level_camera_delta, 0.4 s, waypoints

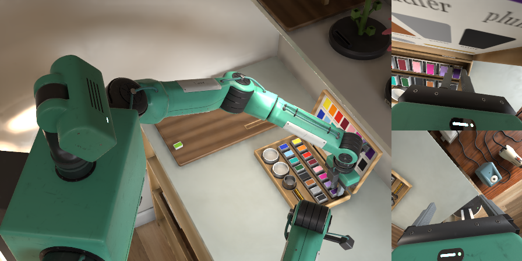R 218 1273 621, 0 100 0, -12 0 -99, 110. L 398 1471 967, 0 100 -1, 43 -1 -90, 22. Camera 1509, -3 77 64, 100 4 0

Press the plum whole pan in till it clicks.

R500500500500500500500 L503498484500500500500
